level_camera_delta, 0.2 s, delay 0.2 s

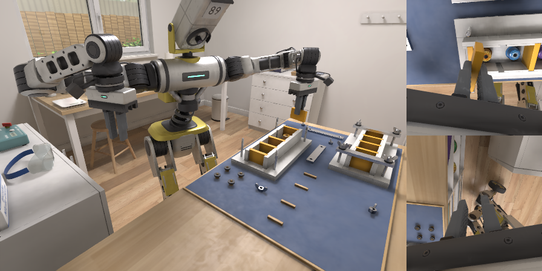R -219 251 537, 0 100 0, -93 0 36, 22. L 386 298 870, 1 100 1, -84 1 -54, 11. Base. Camera 452, 0 42 91, 100 -1 0

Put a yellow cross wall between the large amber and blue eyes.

R500500500 L448527471499470501489 B500500500
